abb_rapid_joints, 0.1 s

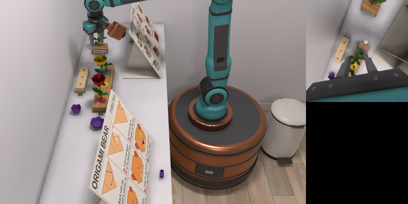R joints 27 0 98 -6 78 -121, 592 -295 198, 1 -12 -99, -100 -9 0, 40. Base. Camera 1110 989 1048, -40 -62 -67, -84 55 0
MoveAbsJ [27.0,-0.4,98.4,-5.8,78.4,-121.4], vmax, fine, tool0;
g_MoveTo 39.9;
Set_base [0.0,0.0,0.0];

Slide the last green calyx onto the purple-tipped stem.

MoveAbsJ [23.0,-3.1,101.0,-8.2,78.1,-114.7], vmax, fine, tool0;
g_MoveTo 39.7;
Set_base [0.0,-0.1,0.0];
